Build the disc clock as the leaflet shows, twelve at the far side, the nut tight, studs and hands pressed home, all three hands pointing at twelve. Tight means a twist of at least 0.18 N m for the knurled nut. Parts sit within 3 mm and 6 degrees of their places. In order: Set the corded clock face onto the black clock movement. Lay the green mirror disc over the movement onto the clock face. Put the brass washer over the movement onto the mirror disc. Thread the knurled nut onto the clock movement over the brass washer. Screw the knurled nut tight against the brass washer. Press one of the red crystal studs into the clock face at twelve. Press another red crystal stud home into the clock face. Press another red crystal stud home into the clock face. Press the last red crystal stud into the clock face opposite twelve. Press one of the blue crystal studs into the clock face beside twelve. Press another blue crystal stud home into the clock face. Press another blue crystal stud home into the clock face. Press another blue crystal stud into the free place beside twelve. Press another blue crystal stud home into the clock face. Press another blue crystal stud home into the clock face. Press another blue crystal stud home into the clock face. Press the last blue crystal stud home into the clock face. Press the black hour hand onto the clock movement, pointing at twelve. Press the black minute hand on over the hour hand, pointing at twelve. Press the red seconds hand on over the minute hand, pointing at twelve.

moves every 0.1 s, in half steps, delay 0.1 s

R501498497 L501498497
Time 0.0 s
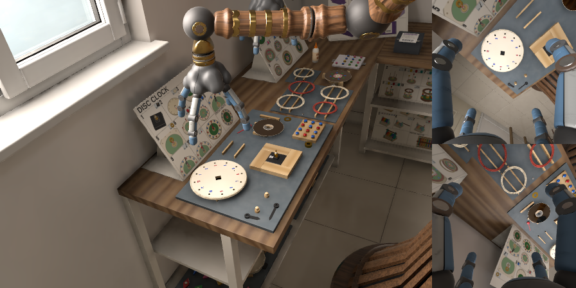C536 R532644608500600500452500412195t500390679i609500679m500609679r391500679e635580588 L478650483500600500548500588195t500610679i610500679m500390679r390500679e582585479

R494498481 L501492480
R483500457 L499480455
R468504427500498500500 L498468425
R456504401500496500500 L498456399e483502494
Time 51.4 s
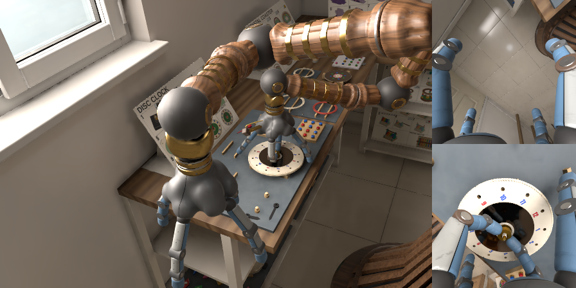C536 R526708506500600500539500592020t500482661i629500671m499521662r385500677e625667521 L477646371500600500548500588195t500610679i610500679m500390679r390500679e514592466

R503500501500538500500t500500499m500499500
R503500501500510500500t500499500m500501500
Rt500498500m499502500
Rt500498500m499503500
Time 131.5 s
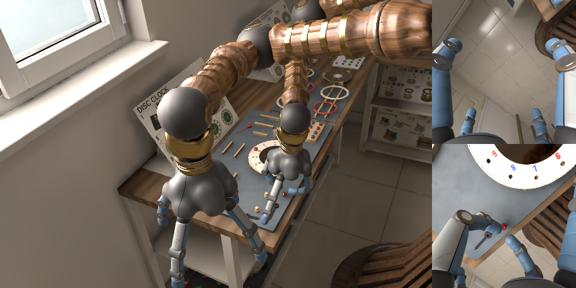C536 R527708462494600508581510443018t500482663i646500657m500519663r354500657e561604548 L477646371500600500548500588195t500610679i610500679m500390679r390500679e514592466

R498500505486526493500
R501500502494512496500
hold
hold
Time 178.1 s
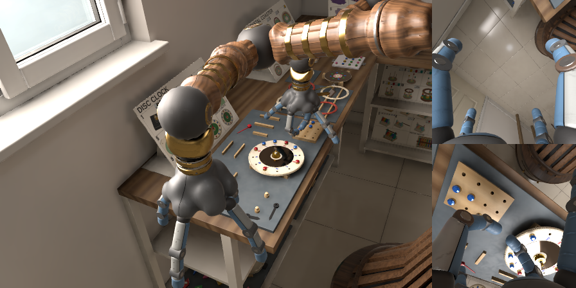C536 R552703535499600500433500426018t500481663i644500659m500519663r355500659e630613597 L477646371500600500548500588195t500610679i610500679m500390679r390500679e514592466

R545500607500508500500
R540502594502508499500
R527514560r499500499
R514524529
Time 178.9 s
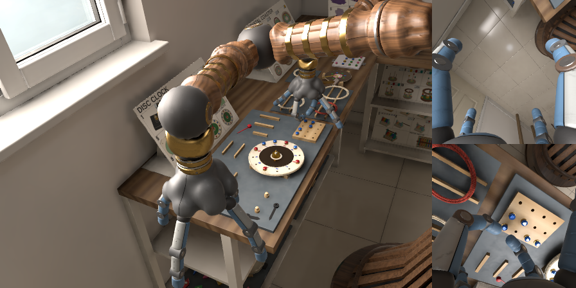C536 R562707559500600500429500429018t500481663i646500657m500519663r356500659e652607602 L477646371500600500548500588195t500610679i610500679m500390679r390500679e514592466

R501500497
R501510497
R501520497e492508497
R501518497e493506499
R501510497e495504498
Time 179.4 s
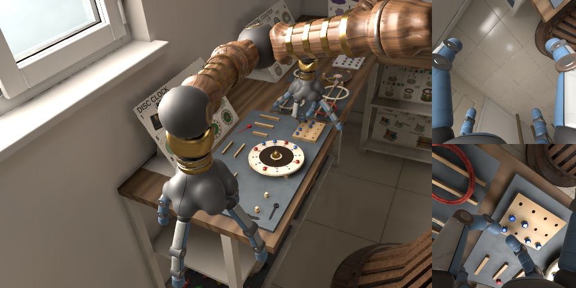C536 R562710559500600500429500430018t500481663i646500657m500519663r356500659e652608602 L477646371500600500548500588195t500610679i610500679m500390679r390500679e514592466

R501504497e497504499
R501500497e497502499
Rt500502500m500498500r498500498e496500500
Rt500505500m500495500
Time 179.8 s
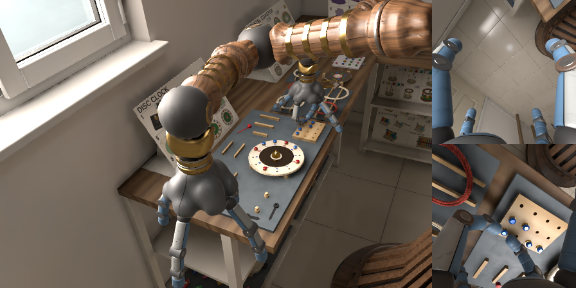C536 R562711559500600500429500429018t500481663i646500657m500519663r356500659e651609602 L477646371500600500548500588195t500610679i610500679m500390679r390500679e514592466

hold
Rt500505500m500495500
Rt500505500m500495500
Rt500505500m500495500
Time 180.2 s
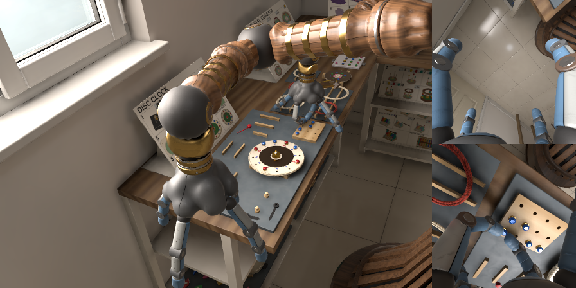C536 R562711559500600500429500429008t500486663i646500657m500514663r357500660e651608602 L477646371500600500548500588195t500610679i610500679m500390679r390500679e514592466

Rt500501499m500498498
Rt500502497i496500504m500494495r500500499
Rt500503496i494500505r503500502
Rt500505496i492500506m500493495r504500504
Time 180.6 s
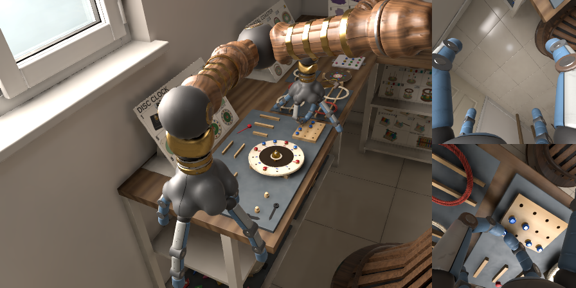C536 R562711559500600500429500429007t500487663i645500658m500513663r358500661e651608602 L477646371500600500548500588195t500610679i610500679m500390679r390500679e514592466

Rt500506496i492500506m500492495r504500503
Ri492500506m500491494r503500502
Ri492500505r506500504
R501498497t500506496i492500505r508500505
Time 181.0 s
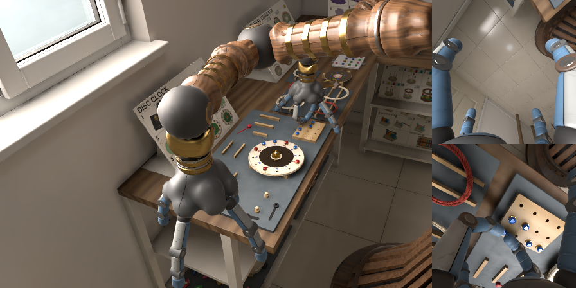C536 R562711559500600500429500429007t500487663i636500666m500513663r365500666e651608602 L477646371500600500548500588195t500610679i610500679m500390679r390500679e514592466

R501486497i492500505r508500505
R499474496500502500500i492500505r508500505
R485460484500506500500i491500505r507500504
R469454467500510500500i491500504r506500503
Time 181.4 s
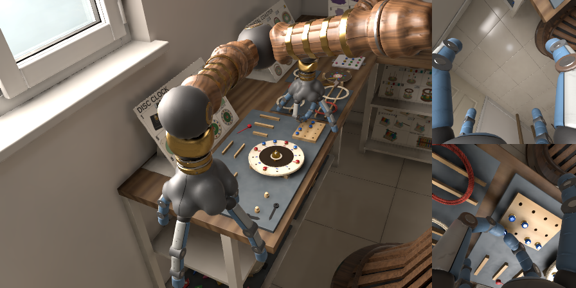C536 R562708559500600500429500430006t500487663i626500672m500513663r374500672e651607602 L477646371500600500548500588195t500610679i610500679m500390679r390500679e514592466

R442466446500514500500
R420484424500518500500i496500502r503500501
R409494414500518500500r504500501e385536466
R407498413501518502500e382532459
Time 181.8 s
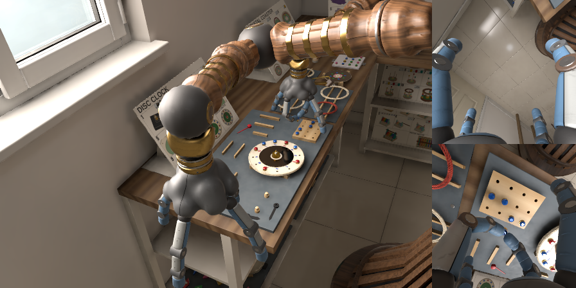C536 R550702548500600500422500438006t500487663i617500676m500513663r380500675e638611599 L477646371500600500548500588195t500610679i610500679m500390679r390500679e514592466

R407498413501518502500r503500501e385532449
R409498414501518502500e389528443
R409498414501518502500e391522438
R409500414501518502500e396518434
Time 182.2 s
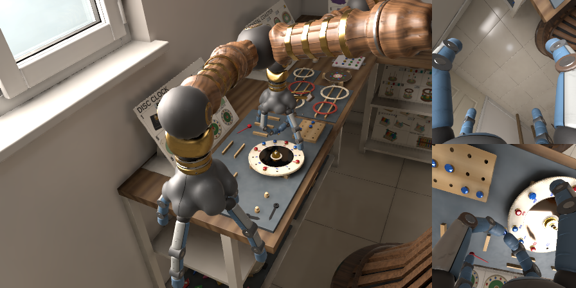C536 R529701529501600500414501449006t500487663i616500677m500513663r384500676e613617589 L477646371500600500548500588195t500610679i610500679m500390679r390500679e514592466

R413500419499518503500e404512433
R421500428499516503500
R446506451501510504500
R470512473501506504500
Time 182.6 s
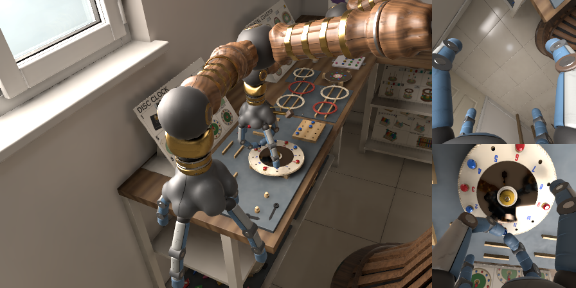C536 R510702511501600500408501462006t500487663i616500677m500513663r384500677e592620574 L477646371500600500548500588195t500610679i610500679m500390679r390500679e514592466

R488506492
R499500498
hold
R503500501
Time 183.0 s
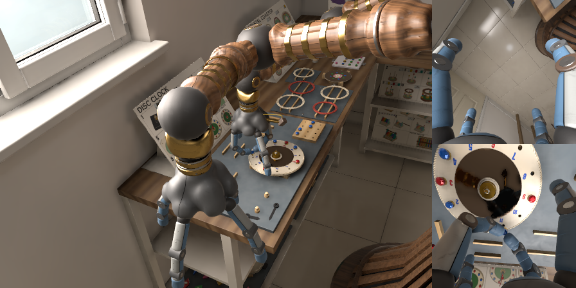C536 R506703507500600501407501464006t500487663i616500677m500513663r384500677e588621570 L477646371500600500548500588195t500610679i610500679m500390679r390500679e514592466

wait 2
R503498501
hold
R503498501
hold
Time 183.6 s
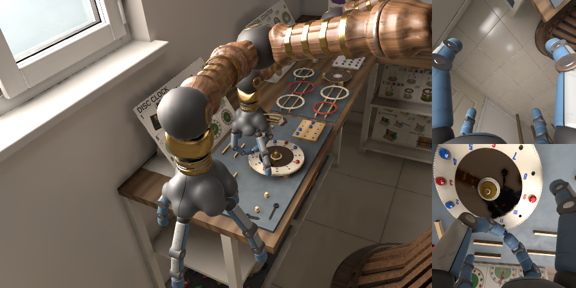C536 R506704508500600501407500464006t500487663i616500677m500513663r384500677e589621570 L477646371500600500548500588195t500610679i610500679m500390679r390500679e514592466

hold
R502504499
R504510499
R504512499
R502508499
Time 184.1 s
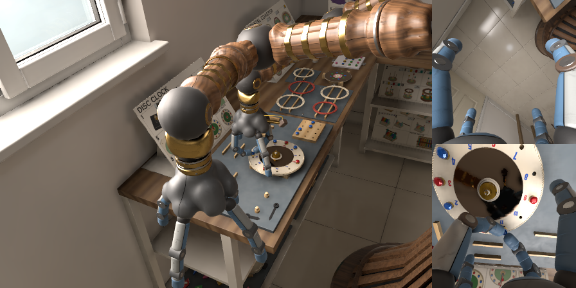C536 R506705507500600501407500464006t500487663i616500677m500513663r384500677e589622570 L477646371500600500548500588195t500610679i610500679m500390679r390500679e514592466

R502504499
hold
hold
hold
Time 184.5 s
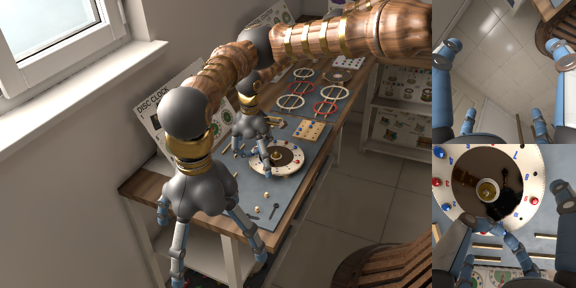C536 R506706507500600501407500464006t500487663i616500677m500513663r384500677e589622569 L477646371500600500548500588195t500610679i610500679m500390679r390500679e514592466

R503504501
R503510501
R503512501
R501512502
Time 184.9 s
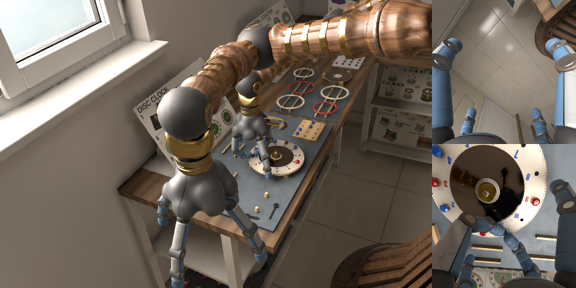C536 R506708508500600500407500464007t500487663i616500677m500513663r384500677e589623569 L477646371500600500548500588195t500610679i610500679m500390679r390500679e514592466

hold
R502510499
hold
hold
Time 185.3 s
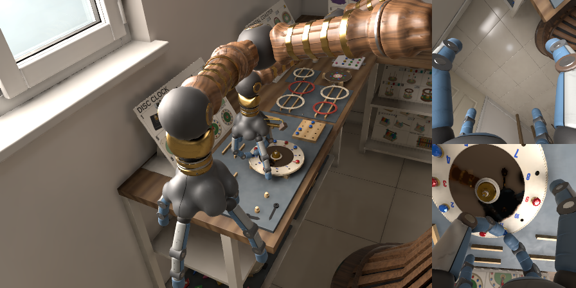C536 R506708508500600501407500464007t500487663i616500677m500513663r384500677e589623569 L477646371500600500548500588195t500610679i610500679m500390679r390500679e514592466

R503504501t500505497m500493497
R503498501t500502499m500498499
R503496501t500499500m500501500
R502492499t500498500
R502482499t500497500m500503500e493488505
